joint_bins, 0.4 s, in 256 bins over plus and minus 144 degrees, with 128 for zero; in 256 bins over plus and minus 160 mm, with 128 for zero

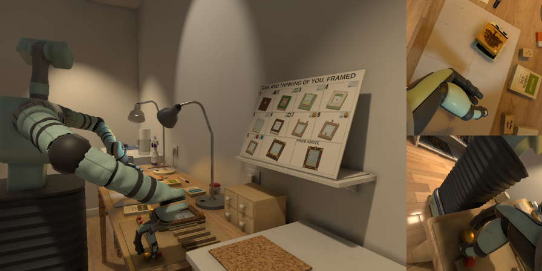R joints 34 75 -58 78 147 -92 -99, 342 -428 26, 0 0 -100, -52 85 0, 38, tips 13 14 104, 18 64 105, 4 65 105. L joints 62 67 -87 128 54 -88 -86, 447 240 112, 90 -15 -42, 33 -41 85, 13, tips 10 -16 105, 17 -43 105, 3 -42 105. Torso joints 269. Base. Camera 198 -1168 445, 41 91 -9, 91 -41 -1

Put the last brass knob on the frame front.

128 127 128 127 128 128 128 82 128 132 128 128 126 128 128 124 128 128 128 128 128 128 128 128 42 128 128 128 128 128 128 128 128 128 128 128 128 128
